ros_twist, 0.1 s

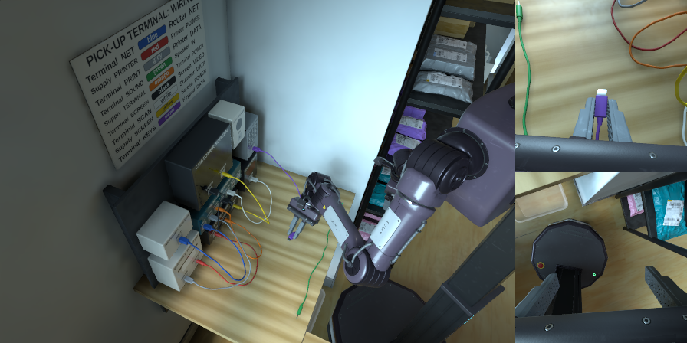R 263 -20 109, 2 -17 -99, 35 -92 16, 110. L 340 376 64, -17 54 -82, 95 30 0, 15. Base. Camera -182 835 1110, 59 -35 -73, -51 -86 0

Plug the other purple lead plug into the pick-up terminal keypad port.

right_twist: {linear: {x: 0.000, y: 0.000, z: 0.000}, angular: {x: 0.00, y: 0.00, z: 0.00}}
right_gripper: {position: 0.110}
left_twist: {linear: {x: 0.106, y: -0.042, z: 0.058}, angular: {x: -0.05, y: -0.06, z: -0.71}}
left_gripper: {position: 0.000}
cmd_vel: {linear: {x: 0.000, y: 0.000}, angular: {z: 0.00}}
